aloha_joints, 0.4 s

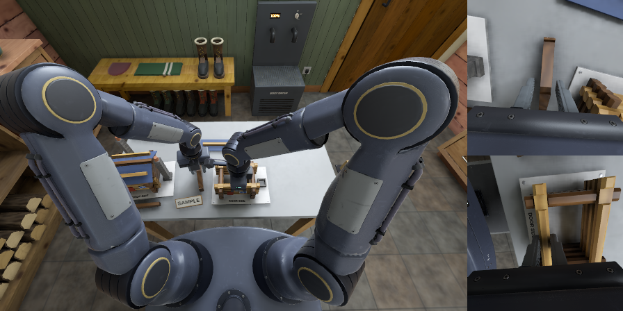R joints -36 33 1 121 -26 41 -31, 315 -21 88, 0 0 -100, 100 0 0, 16. L joints -15 35 -3 115 -30 38 46, 402 131 50, 0 0 -100, 16 -99 0, 35. Torso joints 424. Base. Camera 43 -1 693, 55 -1 -83, -2 -100 0
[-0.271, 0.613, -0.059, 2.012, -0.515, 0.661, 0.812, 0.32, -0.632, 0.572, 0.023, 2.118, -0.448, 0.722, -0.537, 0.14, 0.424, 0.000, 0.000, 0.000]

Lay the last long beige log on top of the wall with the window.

[-0.271, 0.619, -0.061, 2.013, -0.517, 0.654, 0.815, 0.00, -0.629, 0.574, 0.022, 2.117, -0.449, 0.721, -0.540, 0.32, 0.424, 0.000, 0.000, 0.000]
